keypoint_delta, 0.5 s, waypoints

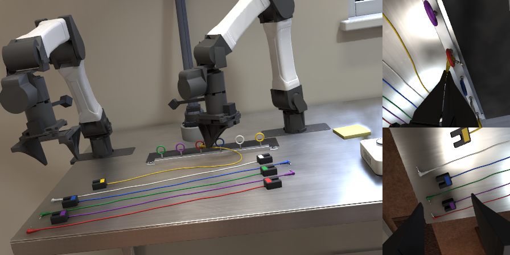R -351 300 945, 4 100 -1, 100 -4 -1, 75. L -9 375 1117, -1 100 -4, 61 3 79, 3. Camera 419, -4 28 96, 99 15 0

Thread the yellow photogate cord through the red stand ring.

R500500500 L488498496502500504496501526
